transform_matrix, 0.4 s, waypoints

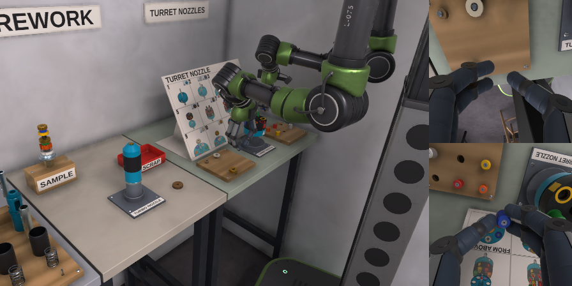R 370 -237 137, 0 -1 -100, -5 100 -1, 8, tips 0 -12 145, 12 13 146, -12 13 147. L 349 35 92, 0 0 -100, -48 -88 0, 15, tips 0 16 145, 12 -16 146, -12 -16 147. Base. Camera -11 961 602, 39 -80 -46, -88 -47 6
right matrix: -0.999 -0.046 0.003 0.370 -0.046 0.999 -0.007 -0.237 -0.002 -0.007 -1.000 0.137; gripper: 0.008; thumb: 0.000 -0.012 0.145; index: 0.012 0.013 0.146; middle: -0.012 0.013 0.147
left matrix: 0.879 -0.477 -0.003 0.349 -0.477 -0.879 0.001 0.035 -0.003 0.000 -1.000 0.092; gripper: 0.015; thumb: 0.000 0.016 0.145; index: 0.012 -0.016 0.146; middle: -0.012 -0.016 0.147
base: 0.000 0.000 0.000

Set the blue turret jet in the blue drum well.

right matrix: -0.991 -0.137 0.000 0.410 -0.137 0.991 -0.004 -0.152 0.000 -0.004 -1.000 0.171; gripper: 0.000; thumb: 0.000 -0.007 0.143; index: 0.012 0.009 0.145; middle: -0.012 0.009 0.145
left matrix: 0.879 -0.477 -0.003 0.349 -0.477 -0.879 0.001 0.035 -0.003 0.001 -1.000 0.092; thumb: 0.000 0.017 0.145; index: 0.012 -0.016 0.147; middle: -0.012 -0.015 0.147
